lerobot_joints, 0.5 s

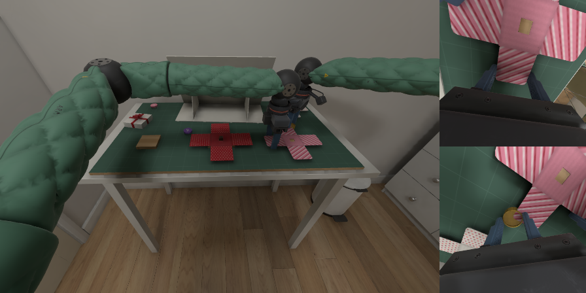R joints 112 55 -112 107 -79 83 4, 755 -319 39, 0 1 -100, -70 72 1, 41. L joints 98 9 -93 100 97 -87 1, 648 -209 29, 0 0 -100, -100 -1 0, 64. Torso joints 442. Base. Head -1 39. Camera 147 -5 412, 77 -1 -64, -1 -100 0
{"right_j1.pos": 112.1, "right_j2.pos": 55.0, "right_j3.pos": -111.8, "right_j4.pos": 106.5, "right_j5.pos": -79.1, "right_j6.pos": 82.7, "right_j7.pos": 4.4, "right_grip.pos": 37, "left_j1.pos": 98.0, "left_j2.pos": 9.4, "left_j3.pos": -92.9, "left_j4.pos": 100.2, "left_j5.pos": 96.7, "left_j6.pos": -86.8, "left_j7.pos": 1.0, "left_grip.pos": 58, "t1.pos": 442.2, "forward.pos": 0.0, "left.pos": 0.0, "turn_left.pos": 0.0, "pan.pos": -0.8, "tilt.pos": 38.9}

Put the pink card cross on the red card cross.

{"right_j1.pos": 112.3, "right_j2.pos": 55.1, "right_j3.pos": -112.2, "right_j4.pos": 106.2, "right_j5.pos": -81.1, "right_j6.pos": 82.7, "right_j7.pos": 4.3, "right_grip.pos": 28, "left_j1.pos": 98.1, "left_j2.pos": 9.5, "left_j3.pos": -93.0, "left_j4.pos": 100.5, "left_j5.pos": 97.7, "left_j6.pos": -87.6, "left_j7.pos": 1.1, "left_grip.pos": 49, "t1.pos": 442.1, "forward.pos": 0.0, "left.pos": 0.0, "turn_left.pos": 0.0, "pan.pos": -0.9, "tilt.pos": 38.9}
